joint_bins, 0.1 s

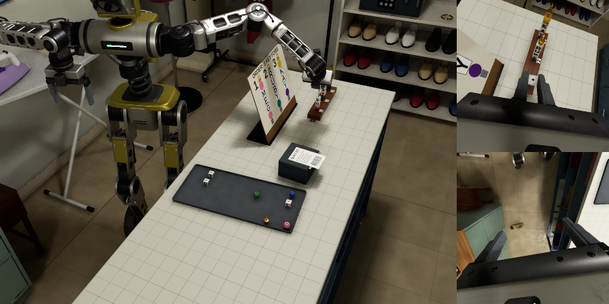R joints 118 29 -94 110 -64 90 -100, 357 -69 332, 0 0 -100, 0 100 0, 110. L joints 78 128 -109 75 -111 83 122, -125 726 155, -63 12 -77, 19 98 0, 17. Torso joints 472. Base. Camera 1460 680 1113, -75 -16 -64, -18 98 -4

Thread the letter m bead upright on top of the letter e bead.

128 128 128 128 128 128 128 255 129 128 126 128 128 127 128 26 128 128 128 128
